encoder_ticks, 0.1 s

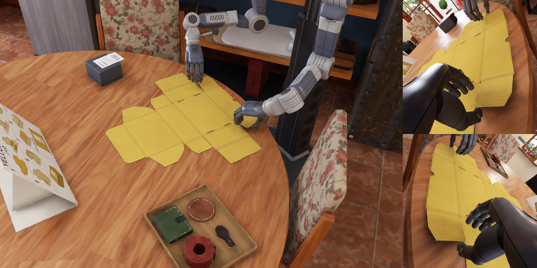R joints 20 1 -2 90 47 -86 -85, 400 -158 40, 7 16 -98, 42 89 17, 37, tips 17 24 124, 21 76 125, 4 75 125, -12 77 122, -28 79 109. L joints 25 4 1 88 47 -91 -90, 400 198 40, 7 -16 -98, -41 89 -18, 37, tips 17 -24 124, 21 -76 125, 4 -76 125, -12 -77 122, -28 -79 109. Torso joints 659. Base. Camera 1182 1053 1038, -41 -61 -68, -84 54 2
2276,2056,2027,3077,2581,1074,1086,37,17,24,124,21,76,125,4,75,125,-12,77,122,-28,79,109,2330,2088,2055,3044,2584,1011,1028,37,17,-24,124,21,-76,125,4,-76,125,-12,-77,122,-28,-79,109,659,0,0,2048

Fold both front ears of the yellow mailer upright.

2273,2052,2025,3047,2582,1100,1064,42,16,19,124,21,76,125,4,75,125,-12,77,122,-28,79,109,2327,2083,2054,3017,2583,1037,1007,42,15,-19,124,21,-76,125,4,-76,125,-12,-77,122,-28,-79,109,659,0,0,2048
